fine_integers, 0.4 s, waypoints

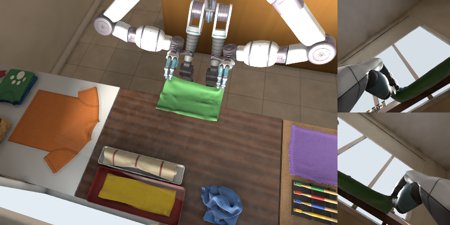R 426 -125 833, 91 0 -42, 42 2 91, 0, tips 22 54 151, 29 69 154, 6 63 152. L 424 158 835, 91 1 -41, -41 0 -91, 0, tips 17 -54 152, 31 -58 154, 7 -65 156. Base. Camera 1101 118 1812, -42 -17 -89, -26 96 -7
42617,-12533,83305,15055,15275,9641,0,2192,5377,15127,2898,6948,15414,569,6334,15158,42442,15836,83495,-15169,15101,-9694,0,1714,-5377,15221,3142,-5818,15353,692,-6457,15639,0,0,0

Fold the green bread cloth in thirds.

45054,-12503,85826,15041,15265,9665,0,2465,7591,14116,2891,5091,14652,633,6119,15014,44844,15890,85995,-15158,15097,-9711,0,2475,-8073,14061,2811,-4138,14489,710,-5040,14913,20,38,5
